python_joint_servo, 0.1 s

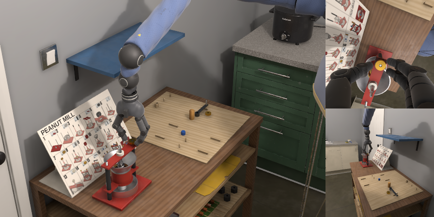R joints 97 24 -122 84 -62 9 -12, 859 -149 1013, 0 0 -100, -95 30 0, 35, tips 0 -30 176, 15 27 178, -15 28 178. Torso joints 921. Base. Camera 715 1521 2129, 1 -86 -51, -100 0 -1
arm.servo_j([1.690, 0.412, -2.129, 1.465, -1.074, 0.151, -0.203])
arm.gripper.move(0.035)
arm.move_thumb(0.000, -0.030, 0.176)
arm.move_index(0.015, 0.027, 0.178)
arm.move_middle(-0.015, 0.028, 0.178)
torso.move(0.921)
base.move(0.000, 0.000, 0.000)

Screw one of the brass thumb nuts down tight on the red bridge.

arm.servo_j([1.730, 0.390, -2.203, 1.475, -1.013, 0.189, -0.616])
arm.move_thumb(0.000, -0.031, 0.176)
arm.move_index(0.015, 0.028, 0.178)
arm.move_middle(-0.015, 0.029, 0.178)
